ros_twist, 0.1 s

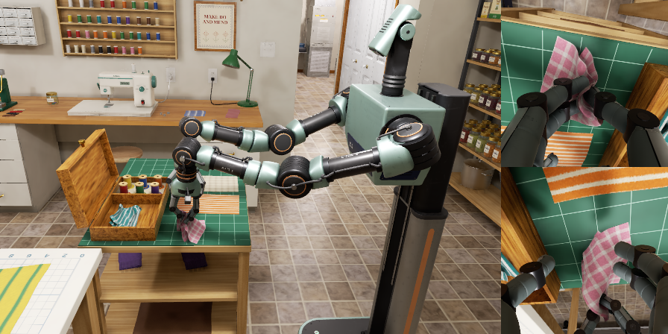R 688 -64 954, 8 21 -97, -99 14 -5, 60, tips 0 -39 145, 12 38 146, -12 38 146. L 680 51 936, 7 -12 -99, 99 10 6, 0, tips 0 7 146, 12 -4 148, -12 -4 146. Base. Camera 570 1143 1582, -8 -92 -40, -100 7 3

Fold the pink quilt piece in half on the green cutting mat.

right_twist: {linear: {x: -0.001, y: 0.011, z: -0.002}, angular: {x: 0.00, y: 0.00, z: 0.00}}
right_gripper: {position: 0.067}
right_thumb: {thumb_x: 0.000, thumb_y: -0.049, thumb_z: 0.001}
right_index: {index_x: 0.000, index_y: 0.046, index_z: 0.002}
right_middle: {middle_x: 0.000, middle_y: 0.050, middle_z: 0.001}
left_twist: {linear: {x: -0.011, y: 0.007, z: -0.002}, angular: {x: 0.00, y: 0.00, z: 0.00}}
left_gripper: {position: 0.000}
left_thumb: {thumb_x: 0.000, thumb_y: 0.000, thumb_z: 0.000}
left_index: {index_x: 0.000, index_y: 0.000, index_z: 0.000}
left_middle: {middle_x: 0.000, middle_y: 0.000, middle_z: 0.000}
cmd_vel: {linear: {x: 0.000, y: 0.000}, angular: {z: 0.00}}
